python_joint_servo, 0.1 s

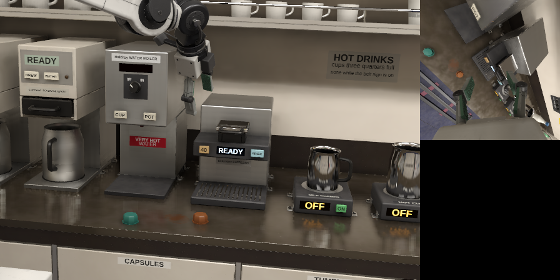R joints 48 5 108 25 65 57, 530 -409 302, 56 -5 -83, 77 -32 55, 77. Torso joints 336. Camera -783 -605 534, 96 12 -24, 14 -99 4
arm.servo_j([0.832, 0.096, 1.889, 0.431, 1.139, 0.987])
arm.gripper.move(0.077)
torso.move(0.336)

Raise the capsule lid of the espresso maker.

arm.servo_j([0.933, 0.169, 2.000, 0.628, 1.108, 0.669])
